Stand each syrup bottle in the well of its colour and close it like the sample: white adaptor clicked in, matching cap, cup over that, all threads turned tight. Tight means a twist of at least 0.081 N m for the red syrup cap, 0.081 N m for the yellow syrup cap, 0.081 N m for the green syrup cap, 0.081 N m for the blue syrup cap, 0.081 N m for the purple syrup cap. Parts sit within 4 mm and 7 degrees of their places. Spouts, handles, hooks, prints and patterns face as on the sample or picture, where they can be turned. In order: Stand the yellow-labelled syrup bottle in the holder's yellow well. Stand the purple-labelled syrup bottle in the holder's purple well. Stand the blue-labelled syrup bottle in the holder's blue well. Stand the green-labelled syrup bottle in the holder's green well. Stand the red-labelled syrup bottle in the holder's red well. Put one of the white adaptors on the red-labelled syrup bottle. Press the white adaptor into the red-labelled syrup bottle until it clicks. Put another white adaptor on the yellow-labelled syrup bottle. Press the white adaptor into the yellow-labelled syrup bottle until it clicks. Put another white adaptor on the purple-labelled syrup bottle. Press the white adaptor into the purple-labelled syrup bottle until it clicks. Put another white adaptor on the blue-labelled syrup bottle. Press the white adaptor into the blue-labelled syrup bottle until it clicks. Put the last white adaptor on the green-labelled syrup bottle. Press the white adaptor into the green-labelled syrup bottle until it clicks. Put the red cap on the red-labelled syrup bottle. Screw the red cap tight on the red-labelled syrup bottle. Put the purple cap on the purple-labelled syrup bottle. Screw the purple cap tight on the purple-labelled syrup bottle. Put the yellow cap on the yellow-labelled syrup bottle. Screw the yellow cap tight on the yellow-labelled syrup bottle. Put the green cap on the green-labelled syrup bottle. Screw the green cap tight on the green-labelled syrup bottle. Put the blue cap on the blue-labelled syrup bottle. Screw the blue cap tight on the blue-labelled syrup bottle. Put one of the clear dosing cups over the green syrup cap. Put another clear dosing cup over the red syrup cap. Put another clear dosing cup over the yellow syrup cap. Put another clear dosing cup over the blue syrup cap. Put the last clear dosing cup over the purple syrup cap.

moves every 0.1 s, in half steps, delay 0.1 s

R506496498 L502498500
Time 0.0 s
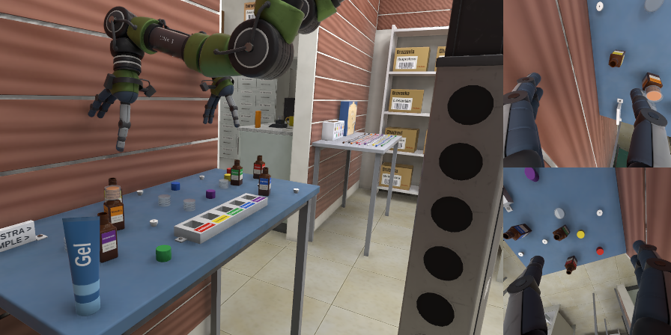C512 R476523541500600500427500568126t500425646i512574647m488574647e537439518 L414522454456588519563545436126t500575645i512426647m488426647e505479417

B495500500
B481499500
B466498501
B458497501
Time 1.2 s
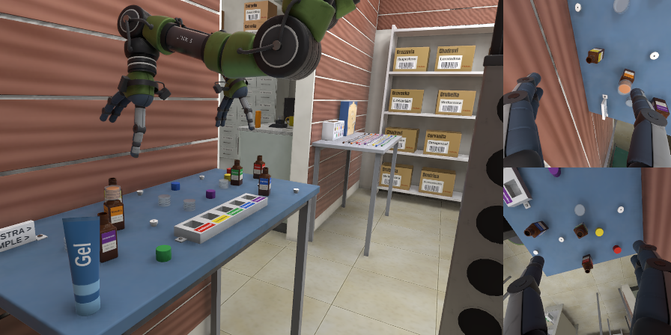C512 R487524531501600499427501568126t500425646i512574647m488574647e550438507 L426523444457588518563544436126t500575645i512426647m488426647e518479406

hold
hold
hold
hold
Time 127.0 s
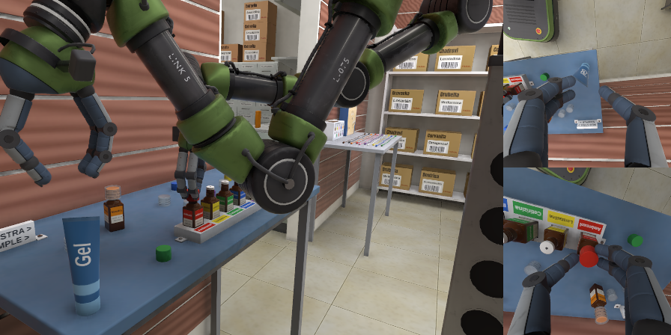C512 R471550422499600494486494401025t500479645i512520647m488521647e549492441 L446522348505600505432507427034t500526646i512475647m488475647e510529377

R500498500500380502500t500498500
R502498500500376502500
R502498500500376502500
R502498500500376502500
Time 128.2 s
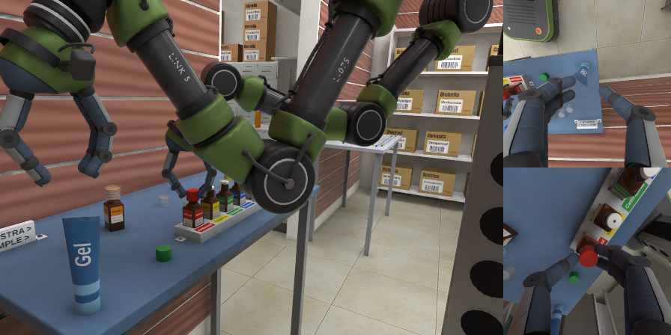C512 R470550422506600500599494511022t500480646i512519647m488519647e564514451 L446522348505600505432507427034t500526646i512475647m488475647e510529377

R504498502500574500500t500520491i500484494m500483494
R504498502500606500500t500517493i500486495m500485495
R502498502500622500500i500486495m500485494
R502498502502626500500m500484494
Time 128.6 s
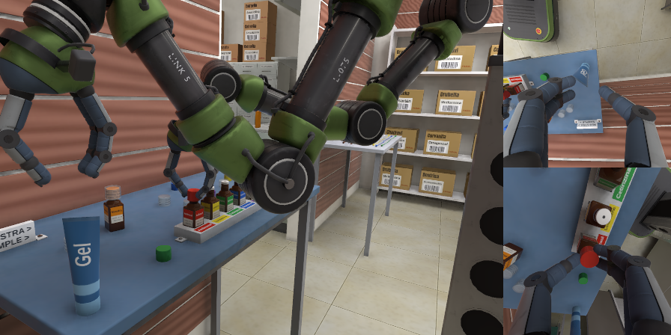C512 R470550422506600499599494486017t500484644i512517646m488518646e563512449 L446522348505600505432507427034t500526646i512475647m488475647e510529377

R502498502502626500500m500485494
R504498502502624500500
R504498502502624502500
R504496502502624500500t500515494i500487496
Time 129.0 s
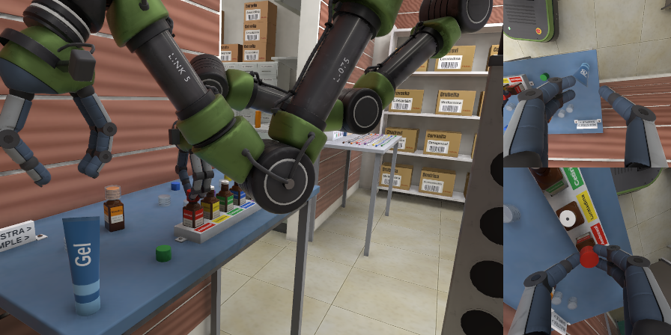C512 R471550422504600495563493423017t500483644i512517646m488518646e558505444 L446522348505600505432507427034t500526646i512475647m488475647e510529377

R504496500502622500500m500486495
R504496502502592500500
R504498502502552500500
hold
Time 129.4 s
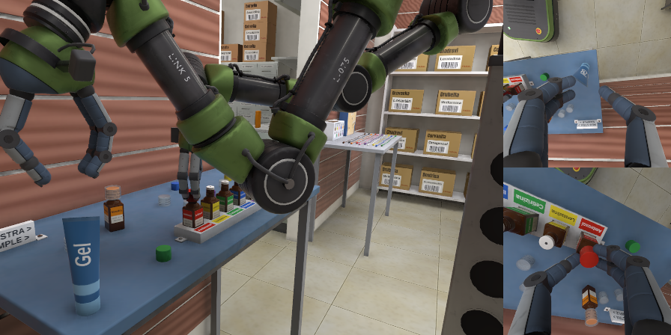C512 R471550422499600494490494401017t500483644i512517646m488518646e549493441 L445522348505600505432507427034t500526646i512475647m488475647e510529377

Rt500513495i500489496m500487495
Rt500509497i500492497m500490497
Rt500508498i500493498m500491498
Rt500504499i500497499m500496499
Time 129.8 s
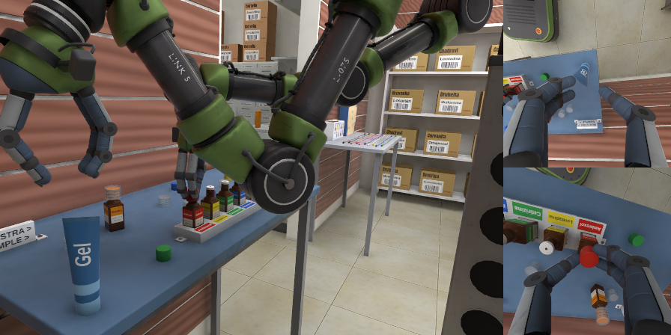C512 R471550422499600495481494402017t500483644i512517646m488518646e548491441 L446522348505600505432507427034t500526646i512475647m488475647e510529377

R504498500500498500500t500500499i500501500m500501500
Rt500499499i500502500m500502499
R504498500500496502500t500498500i500503500m500503500
R504498498500470502500t500497500i500503500m500503500
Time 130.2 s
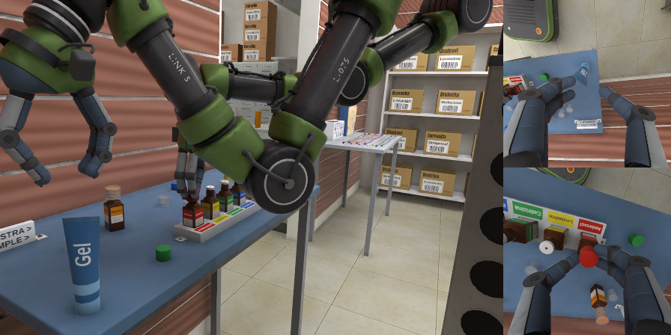C512 R471550422499600495482494402020t500481645i512518646m488519647e548491441 L446522348505600505432507427034t500526646i512475647m488475647e510529377

R502498498498432500500
R502498500500400500500i500502500
R500498502500382500500t500499500i500502500
R502498500500378502500t500498501m500501500
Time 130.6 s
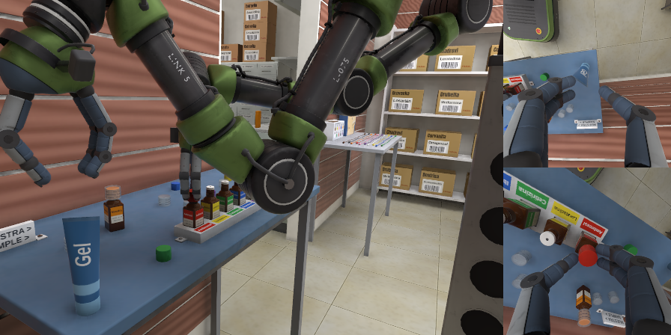C512 R471550422501600493514493401026t500478644i512521646m488522646e552497442 L446522348505600505432507427034t500526646i512475647m488475647e510529377

R502498500500376502500t500498501i500502500
R502498500500376502500t500498501m500501500
R500498500502376502500m500501500
R500498500500376502500t500499500
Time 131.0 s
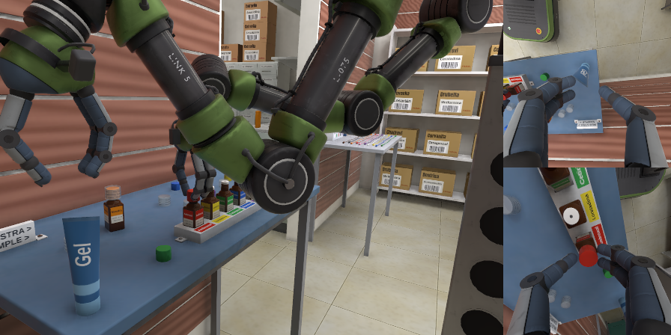C512 R470550422505600495577493436029t500477645i512523646m488523646e560508446 L446522348505600505432507427034t500526646i512475647m488475647e510529377

R502498498500378502500t500502500i500499500m500499500
R502498498500404502500t500505500i500496500m500495500
R502498500500444502500
R502498500500476502500t500504500i500496500m500495500
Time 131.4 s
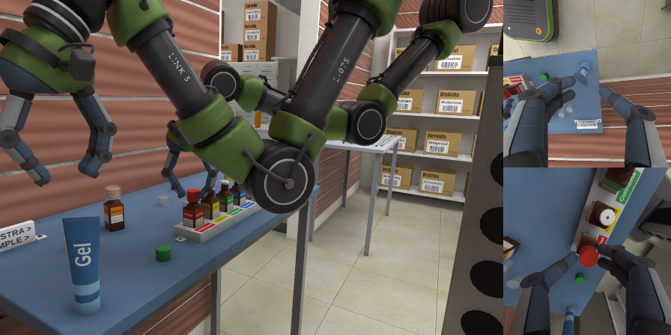C512 R470550422507600499600493494029t500477645i512523646m488523646e564513450 L446522348505600505432507427034t500526646i512475647m488475647e510529377

Rt500501500i500500501m500499500
R504498502500528500500t500508497i500495498m500494498
R504500502500570500500t500512495i500492497m500491497
R504500502500606500500t500509497i500494498m500493498
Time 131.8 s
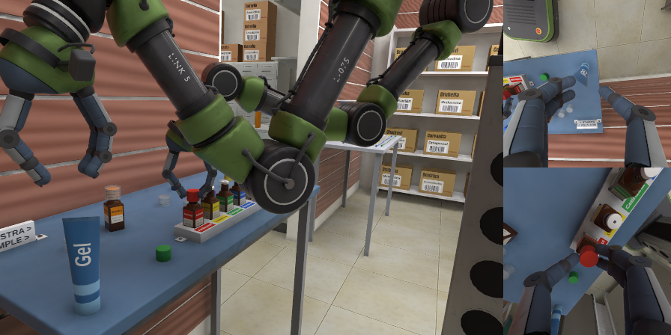C512 R470550422506600501599494511022t500481646i512520647m488519647e564514451 L446522348505600505432507427034t500526646i512475647m488475647e510529377

R502498502500620500500t500508497i500494498m500492497
R502498502500624500500t500510496i500492497m500490496
R502498502500626500500t500513495i500490497m500488496
R504498502502626500500t500515493i500488496m500487495
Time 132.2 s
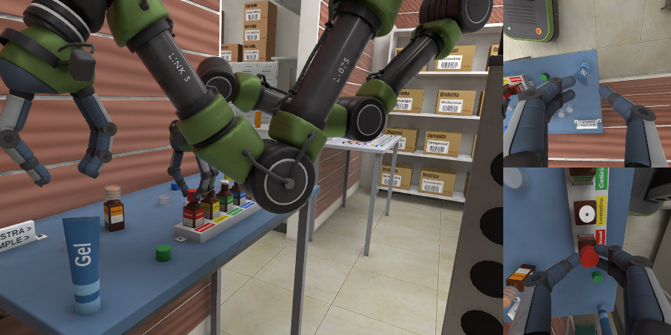C512 R470550422506600497588493453018t500483644i512519646m488518646e561510447 L446522348505600505432507427034t500526646i512475647m488475647e510529377

R504498502502626500500t500518492i500486495m500484494
R506496500502624500500t500519491i500485494m500483493
R506496500502624500500t500520491i500484494
R504496502502596500500m500482493
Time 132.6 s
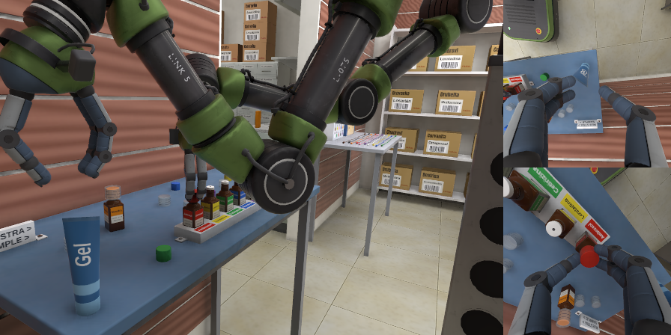C512 R471551422502600493524493403017t500484644i512518645m488518646e554500442 L446522348505600505432507427034t500526646i512475647m488475647e510529377

R504496502502556500500i500483494
Rt500516493i500486495m500485494
Rt500513496i500489497m500488496
hold
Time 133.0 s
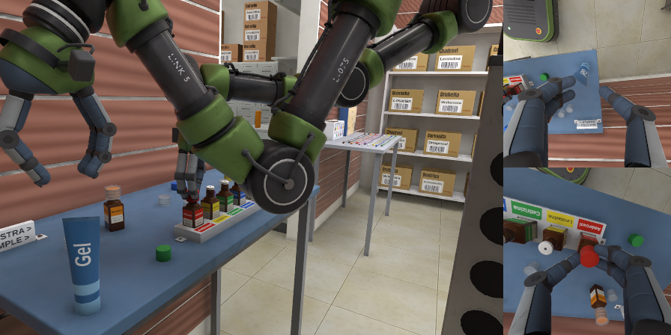C512 R471551422499600494482494402017t500484644i512518645m488517646e549491441 L445522348505600505432507427034t500526646i512475647m488475647e510529377

Rt500513495
Rt500507497i500494498m500494498
R502498500500498500500t500500499i500500499m500499500
R504498500500496500500t500499500i500501500m500501500
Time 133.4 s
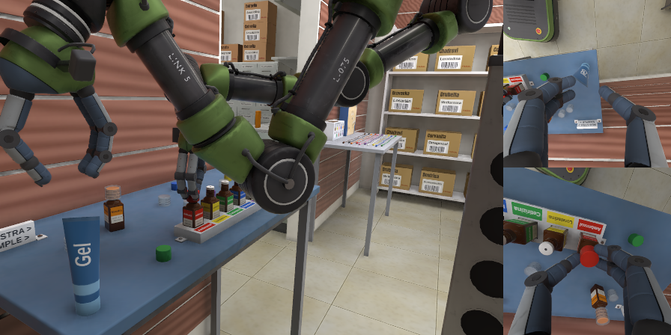C512 R471551422499600494481494402017t500483644i512518646m488518646e549491441 L446522348505600505432507427034t500526646i512475647m488475647e510529377

Rt500498500i500503500m500503500
R504498500500478502500t500498500i500503500m500503500
R502498500498440502500
R500498500498404500500
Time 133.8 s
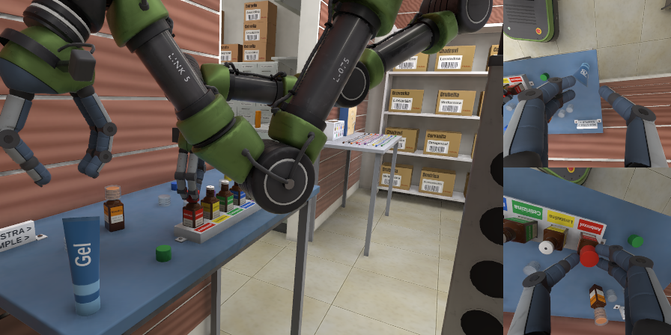C512 R471550422499600494485494401023t500481645i512521646m488520646e549492441 L446522348505600505432507427034t500526646i512475647m488475647e510529377

R500498500500384500500
R502498500502378502500
R502498500502376502500i500499500
R502498500502376502500t500498500i500501500m500501500
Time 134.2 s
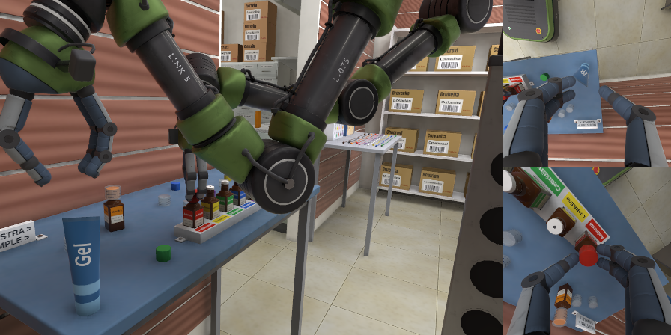C512 R470550422503600494537493407025t500480644i512522646m488521646e556503443 L446522348505600505432507427034t500526646i512475647m488475647e510529377

R500498500500376502500
R502498500500376502500t500497501
R502498500500376502500i500501501m500501500
R502498498500398502500t500503501i500497501m500496500
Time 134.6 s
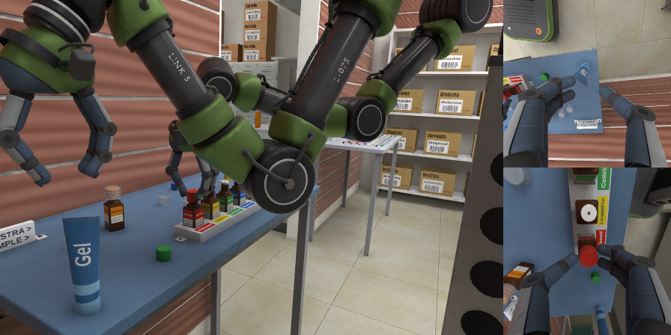C512 R470550422506600498593493465027t500478645i512523646m488522646e563511448 L446522348505600505432507427034t500526646i512475647m488475647e510529377

R502498500500436502500
Rt500505500i500495500
Rt500503499i500497499
R502498502500520500500t500511496i500492498m500492498
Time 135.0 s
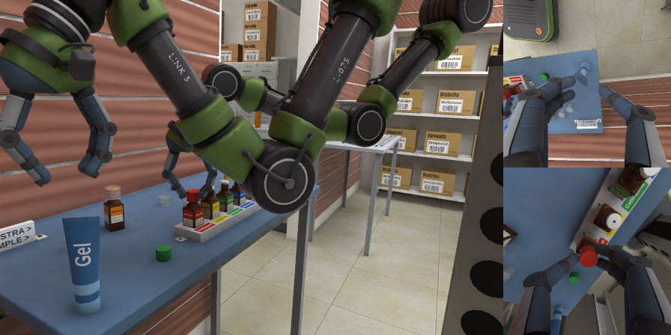C512 R470550422506600500599494510023t500480646i512521647m488520646e564514451 L446522348505600505432507427034t500526646i512475647m488475647e510529377

R502500502500562500500t500512495i500491497m500491497
R504498502500598500500t500512495i500491497m500490496
R504498502500618500500i500491497
R504498502500624500500t500512495i500489496m500489496
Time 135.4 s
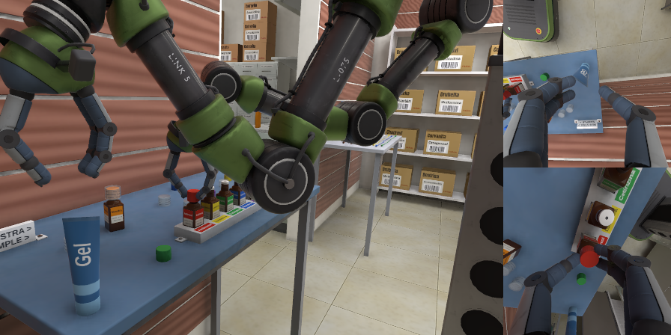C512 R470551422506600499599494491018t500483644i512518646m488518646e564513449 L446522348505600505432507427034t500526646i512475647m488475647e510529377

R502498502500626500500t500513495i500488496m500488496
R504498502502626500500t500516493i500486495m500486495
R504498502502626500500
R504498502502624500500t500517493i500485495m500485495
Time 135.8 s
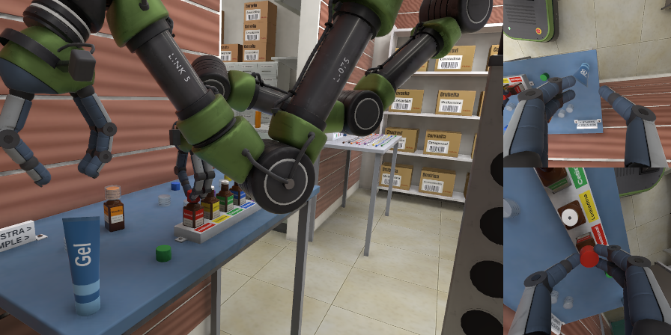C512 R471551422504600494561493421017t500484644i512518646m488518646e558506445 L446522348505600505432507427034t500526646i512475647m488475647e510529377

R504498500502624500500
R504496502502602500500
R504496502502564500500
Rt500515494i500486495m500486495
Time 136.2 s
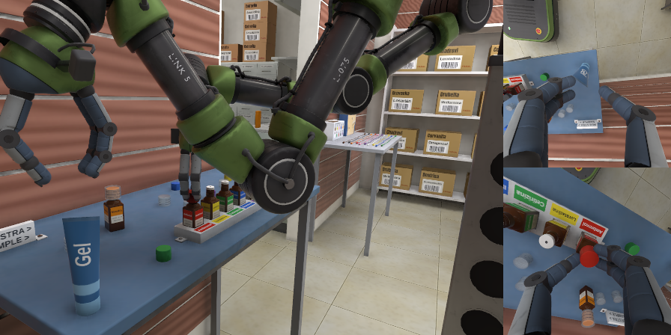C512 R471551422500600494494494400017t500484644i512518646m488517646e550494441 L446522348505600505432507427034t500526646i512475647m488475647e510529377

hold
Rt500514495i500488496m500487495
Ri500489496
Rt500507498i500494498m500493498
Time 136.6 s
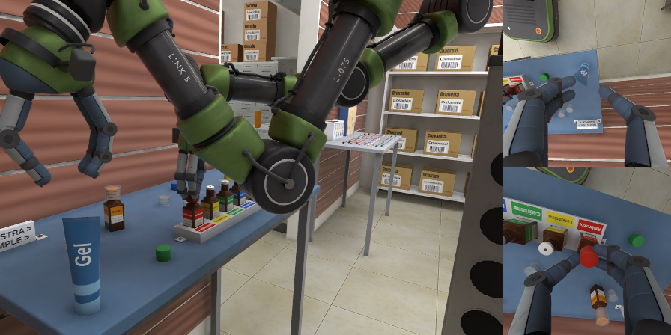C512 R471551422499600494482494402017t500483644i512517646m488518646e549491441 L446522348505600505432507427034t500526646i512475647m488475647e510529377

R504498500500498500500t500501500i500500501m500500501
Rt500499500i500502500m500502500
Rt500498500i500503500m500503500
R502500500500484500500t500497499i500504499m500503499
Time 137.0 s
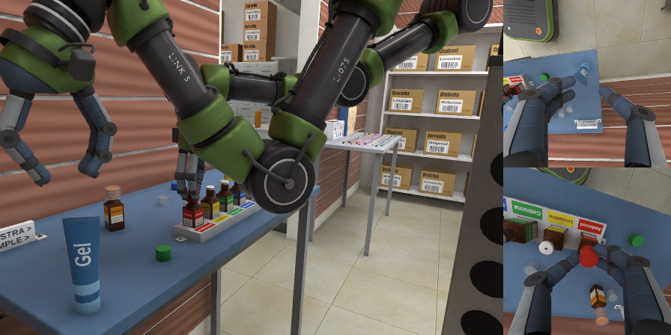C512 R471551422499600494483494402019t500482645i512518647m488519647e549492441 L446522348505600505432507427034t500526646i512475647m488475647e510529377

R502500500500456500500
R502498500500428502500
R502498500500412502500i500501500
R502498500500424502500t500502502i500497501m500496501
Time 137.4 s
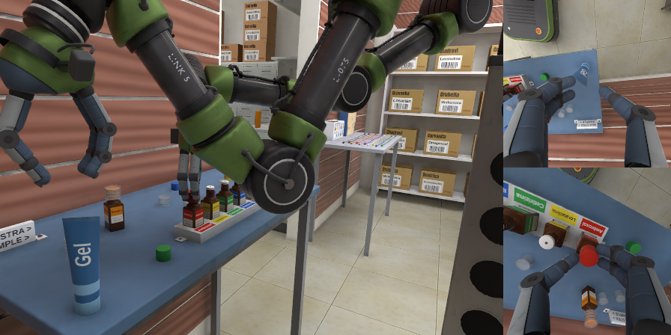C512 R471551422500600494504494400026t500479644i512522646m488522646e551496441 L445522348505600505432507427034t500526646i512475647m488475647e510529377

R502498500500452500500
R502498500500478500500t500502501m500496500
Rt500503499i500497499m500497499
R504500500500516500500t500510496i500492497m500492497
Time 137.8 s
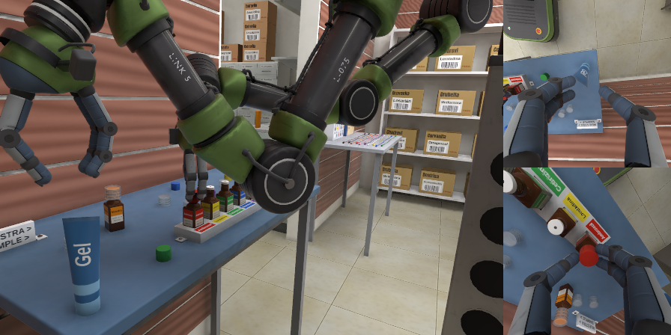C512 R470551422502600494537494407022t500480646i512520647m488519647e555502443 L446522348505600505432507427034t500526646i512475647m488475647e510529377

R504498500500548500500t500515494i500488496m500489496
R506498500500576500500m500489496
R506496502500590500500t500514494i500488496m500488496
R504496502500578500500t500515494i500488496m500487496
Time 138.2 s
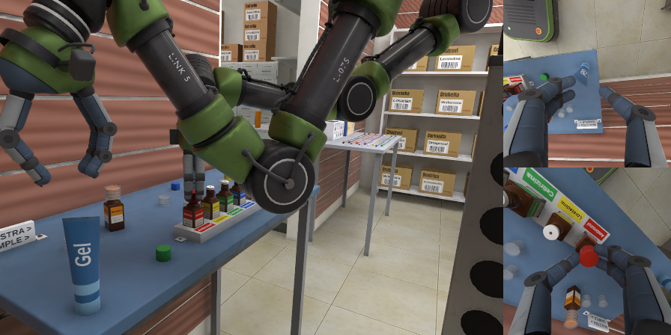C512 R471551422501600494517494402018t500483644i512518646m488517646e553498442 L446522348505600505432507427034t500526646i512475647m488475647e510529377

R504496502500550500500i500489496
Rt500514495m500488496
hold
Rt500513495i500491497m500489496
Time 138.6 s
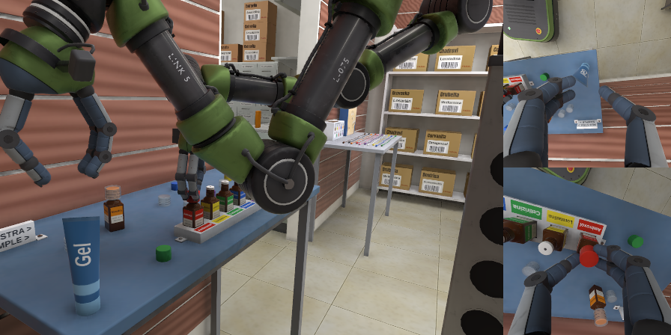C512 R471551422499600494483494402017t500483644i512517646m488517646e549492441 L446522348505600505432507427034t500526646i512475647m488475647e510529377

Rt500512495
Rt500506498i500495499m500494498
R502496500500500500500t500501500i500499500m500499500
Rt500499500i500501500m500501500
R502496502t500497500i500503500m500502500
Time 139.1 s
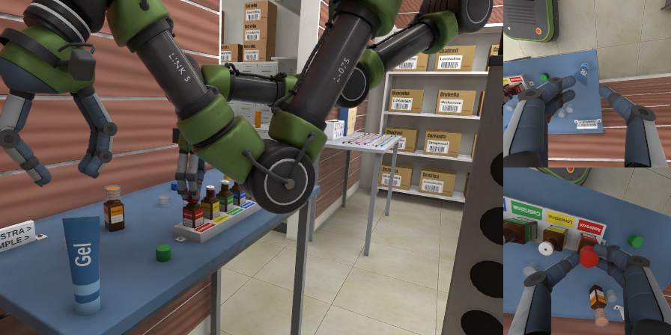C512 R471551422499600494483494402019t500482645i512517646m488519647e549492441 L446522348505600505432507427034t500526646i512475647m488475647e510529377

R504488502500496500500t500496500i500505500m500503500
R504472504500488500500t500494500i500507500m500505499
R505458514500480502500t500495500i500506500
R506454533500472500500t500496500
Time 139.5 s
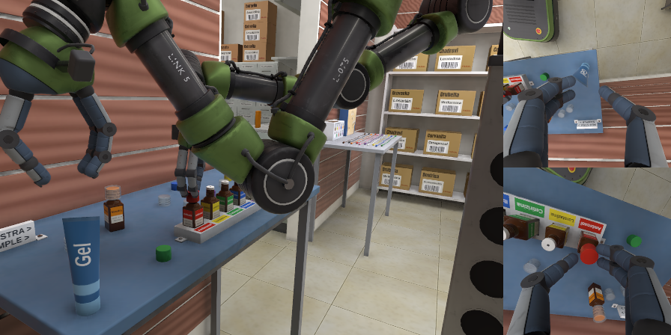C512 R471548423499600494487494401028t500477645i512523646m488523646e549493441 L445522348505600505432507427034t500526646i512475647m488475647e510529377

R505466561500466500500m500502500
R505484591500462500500
R503504613500462500500t500499501
R505518625500462500500
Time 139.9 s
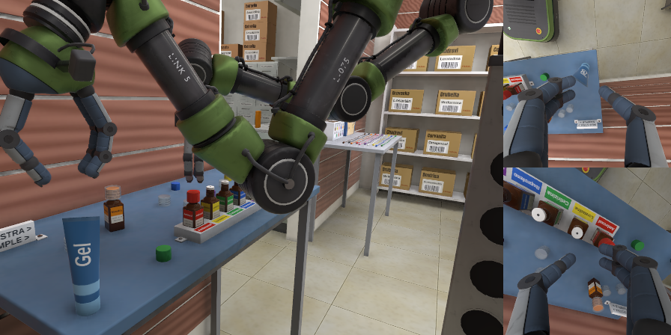C512 R471543434500600493507493400034t500474645i512525646m488525646e552500446 L446522348505600505432507427034t500526646i512475647m488475647e510529377

R504526629502462500500
R506532629502462502500
R506532629502464502500
R506532629500464502500
